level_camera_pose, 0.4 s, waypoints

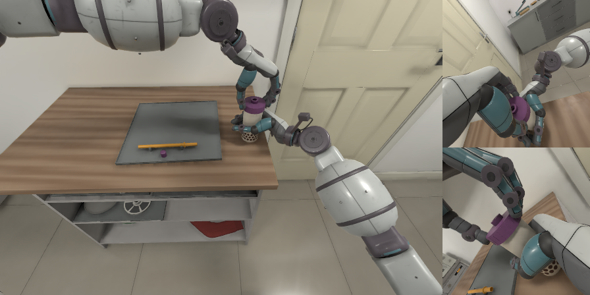R 51 428 519, -98 21 -1, 0 4 100, 0, tips 22 43 150, 30 68 151, 6 58 148. L 105 332 514, 0 100 0, -96 0 -27, 60, tips 23 -16 153, 31 -96 154, 6 -98 154. Camera 484, 0 72 69, 100 0 0
R513607380402521499500504600000t500500500i500500500m500500500 L526583378500600500404500473060t500500500i500500500m500500500

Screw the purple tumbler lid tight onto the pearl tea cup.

R513607380402520499500504600000t504527490i499487495 L526583379500600500404500528045t500475496i499515498m500510498
